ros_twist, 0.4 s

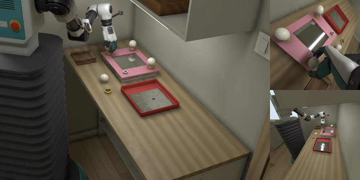R 542 -276 93, 27 26 -93, -66 -64 -38, 55, tips 15 12 124, 24 82 125, 6 82 125, -10 40 64, -22 40 57. Base. Camera -1297 -668 1033, 83 10 -55, 15 -99 6

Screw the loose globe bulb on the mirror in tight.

twist: {linear: {x: -0.003, y: 0.001, z: 0.000}, angular: {x: 0.01, y: 0.00, z: 2.12}}
gripper: {position: 0.054}
thumb: {thumb_x: 0.000, thumb_y: 0.000, thumb_z: 0.000}
index: {index_x: 0.000, index_y: 0.000, index_z: 0.000}
middle: {middle_x: 0.000, middle_y: 0.000, middle_z: 0.000}
ring: {ring_x: 0.000, ring_y: -0.001, ring_z: 0.003}
little: {little_x: 0.002, little_y: 0.000, little_z: 0.004}
cmd_vel: {linear: {x: 0.000, y: 0.000}, angular: {z: 0.000}}
